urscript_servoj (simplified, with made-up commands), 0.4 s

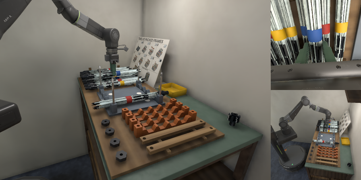R joints 18 61 55 0 64 26, 666 -264 88, 0 0 -100, -70 -72 0, 31. Torso joints 443. Base. Camera -151 -734 343, 87 34 -37, 37 -93 1
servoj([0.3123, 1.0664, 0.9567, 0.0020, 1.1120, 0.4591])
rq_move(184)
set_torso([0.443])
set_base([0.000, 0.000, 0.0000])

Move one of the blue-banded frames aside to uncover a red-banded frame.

servoj([0.2627, 1.0734, 0.8903, 0.0014, 1.1721, 0.5092])
rq_move(255)
